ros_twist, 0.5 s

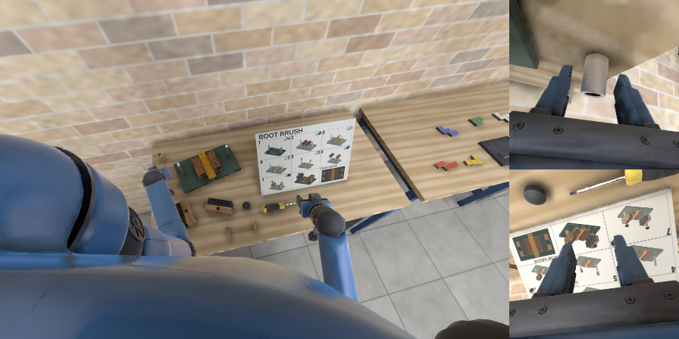R 439 -84 147, 60 22 -77, -34 94 0, 48. L 417 587 33, 42 49 -76, -76 65 0, 54. Base. Head 17 59. Camera 95 19 875, 49 15 -86, 29 -96 0

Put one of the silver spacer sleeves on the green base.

right_twist: {linear: {x: 0.000, y: 0.000, z: 0.000}, angular: {x: 0.00, y: 0.00, z: 0.00}}
right_gripper: {position: 0.048}
left_twist: {linear: {x: 0.000, y: 0.000, z: 0.001}, angular: {x: 0.00, y: 0.00, z: 0.00}}
left_gripper: {position: 0.000}
cmd_vel: {linear: {x: 0.000, y: 0.000}, angular: {z: 0.000}}
head: {pan: 0.00, tilt: 0.00}
